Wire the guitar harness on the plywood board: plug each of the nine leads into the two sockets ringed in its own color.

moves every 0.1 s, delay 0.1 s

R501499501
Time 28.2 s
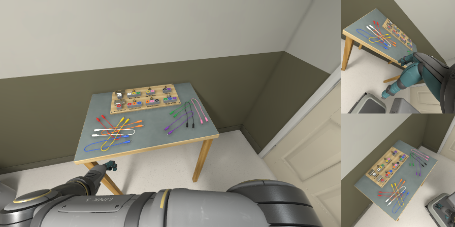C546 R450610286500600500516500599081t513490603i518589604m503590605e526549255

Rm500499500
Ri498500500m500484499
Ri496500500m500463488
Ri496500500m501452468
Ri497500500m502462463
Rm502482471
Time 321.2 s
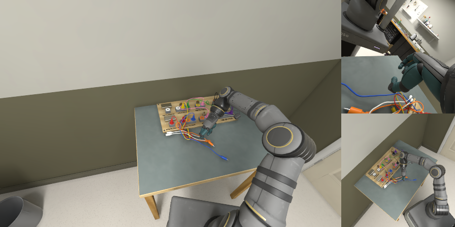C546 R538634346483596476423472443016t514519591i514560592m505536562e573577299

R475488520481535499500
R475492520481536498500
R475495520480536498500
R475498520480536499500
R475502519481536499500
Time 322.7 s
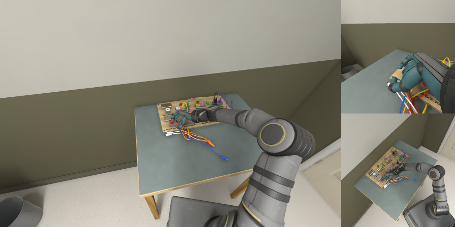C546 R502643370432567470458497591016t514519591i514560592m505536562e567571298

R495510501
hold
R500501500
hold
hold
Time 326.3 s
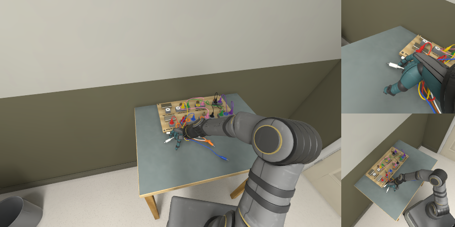C546 R503657353465590474463513592048t513498604i513581604m505536562e554559289

hold
hold
hold
R503501507500498505500t500501498i500497497
R506502515499497510500t500505494i500491490
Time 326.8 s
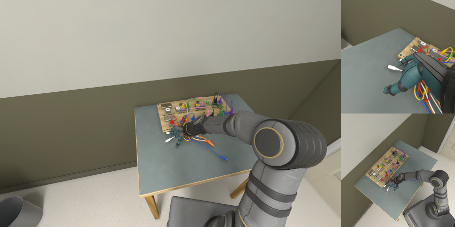C546 R503653353465590474463513592048t513498604i513581604m505536562e553557287

R510504524499495516500t500511487i500488487
R511505528498493519500t500511488i500490490
R511505527499493519500t500510491i501491495
R509504523499495516500t500509497i501491499
R507503516499497512500t501506499i501495500
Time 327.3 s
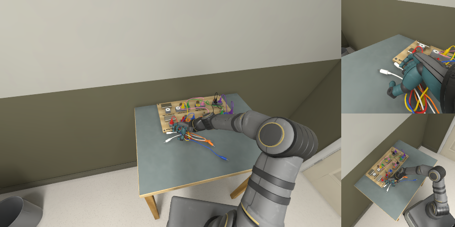C546 R505654361450581469455506589030t513509592i513567592m505536562e565569297

R505502511499498508500i501496500
hold
Rt500501500i500499500
Rt500502500
Rt500502500
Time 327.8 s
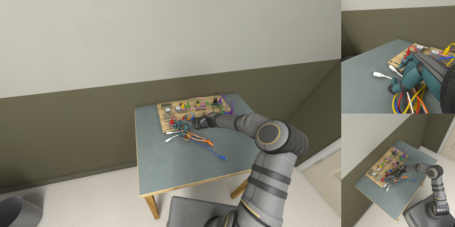C546 R508655367441573466451500587019t514517590i514560591m505536562e569576301

Rt500500499i500497500
R500500500t500501500i500498500
R497501498i500499500
R492502494500499500500t501506499i501496498m500500499
R485505489500496500500t500503500i500499500m500500501
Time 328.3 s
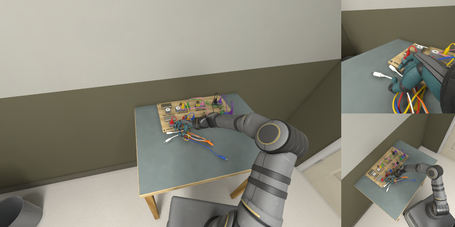C546 R507655366441573466451500587016t514519590i514558591m505536562e569576301

R479508485500493500500t500503499i500496499m500500499
R477512483500492500500t500500501i500501501m500500501
R479514484500493500500
R484514487500495500500
R490514491
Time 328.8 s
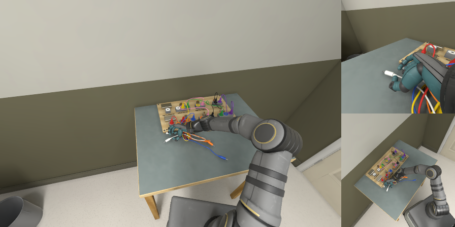C546 R499659360444573461443500582011t514522590i515556591m506536562e567578303

R494511495
R497508498
R497504502
R497502504
R498501504
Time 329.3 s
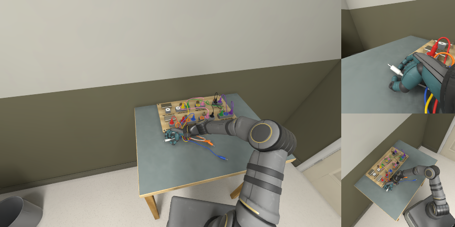C546 R496664358445573460442500581012t515522591i515556591m505536562e567581305

hold
hold
Ri499501501
Rm499501500
Rt498500500
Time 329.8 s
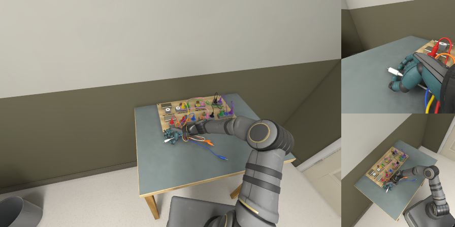C546 R495664359445573460441500581012t515522591i515556591m505536563e567581306

Rt499504500i500497501
R501501501500500500500t500505500i501495501
hold
Ri500494500m501500500
Rt500502500i500494500
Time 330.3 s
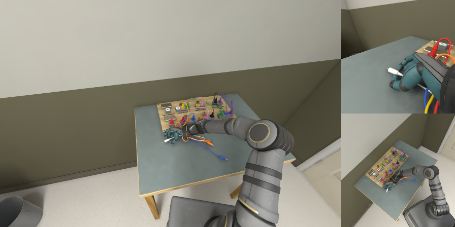C546 R495664359445573460441500581007t515525591i515553592m505537562e567581306

Ri500494500
Rt499498499i500499499
Rt500503498i501495497m500500499
Rt501509496i502491495m500500497
Rt501512495i502489494
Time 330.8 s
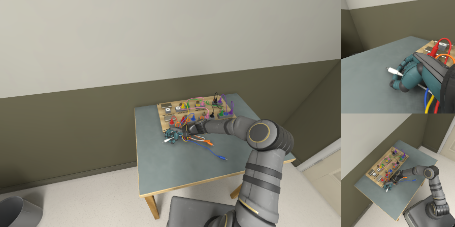C546 R495664359445573460441500581004t515526591i515549592m506537562e567581306

Rm500500497
Rm500500497
R500499500
R500496500
R500493500t501509497i499492496m500500497
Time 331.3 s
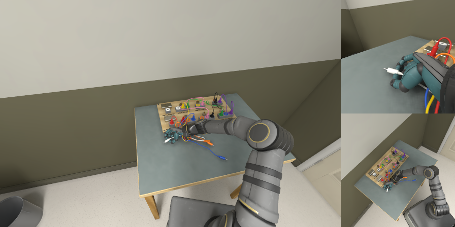C546 R495664359445573460441500581002t515527590i519546591m505538559e567581306

R501489500t501506498i498495498
R501487500t501505498i498496498
R501489500i498495497
Rm500500498
Rt500506498m500500498
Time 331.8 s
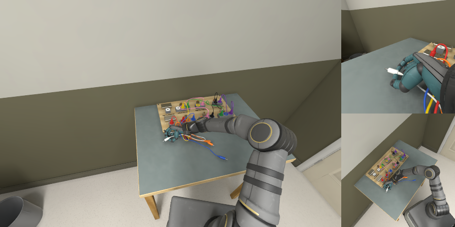C546 R495660359445573460441500581003t515527590i516547592m505538557e566578304

hold
Rm500500498
hold
R497499498
R487496493500502500500m500500498
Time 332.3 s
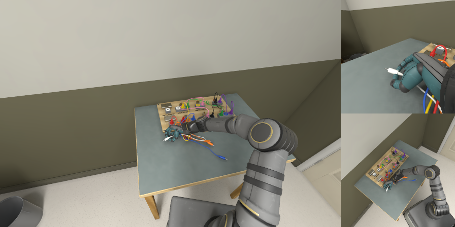C546 R495660359445573460441500581003t514527590i516546591m505538555e566578304

R476494487500504500500
R469492484500506500500
R467492483500506500500
R467492483500506500500
R467493483500506500500
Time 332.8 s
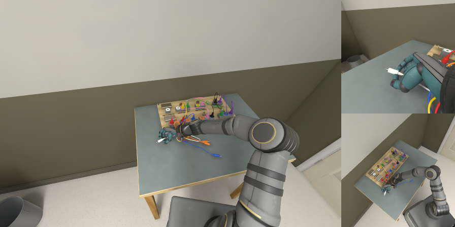C546 R485657355443573463446500584003t514527590i516546591m506538553e565575303

R467493483500506500500
R467493483500505501500
R467493484500505501500
R466493485500506500500
R466493485500506500500
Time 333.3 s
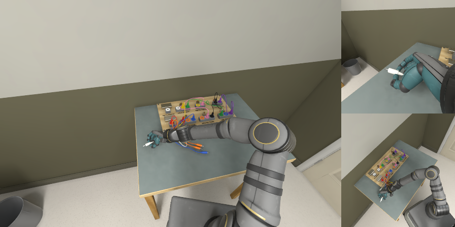C546 R470655348439573468454500589003t514527590i516546591m506538553e565577304

R465494485500506500500
R466494485500506500500
R469495487501505500500
R479496491t501506498i501494497e496518510
Rt501507498e499511505
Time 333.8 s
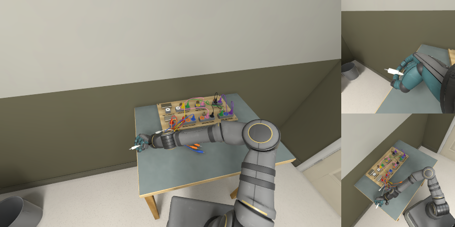C546 R455652341437573474462501592003t514527590i516546591m506538553e564585309

R498499499500501501500t502505498i501495498
hold
Rt502505498
Ri501494497
hold
